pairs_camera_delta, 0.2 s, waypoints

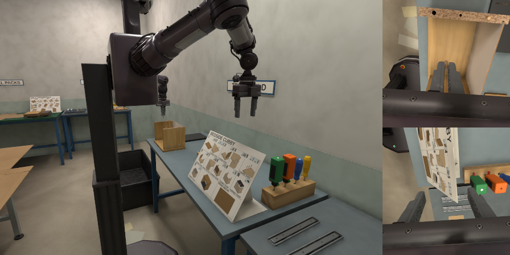R 225 -56 816, 0 97 24, 91 -10 40, 70. L -237 -112 1654, 0 97 23, 91 -10 40, 6. Base. Camera 556, 0 -97 -24

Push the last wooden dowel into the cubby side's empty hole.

R: position x=+0 y=+0 z=+0 rotation rx=-0.1 ry=-0.6 rz=-0.1 | L: position x=-36 y=-8 z=+35 rotation rx=+0.7 ry=-0.1 rz=-0.2 grip=-6 | base forward=+0 left=+0 turn_left=+0.0
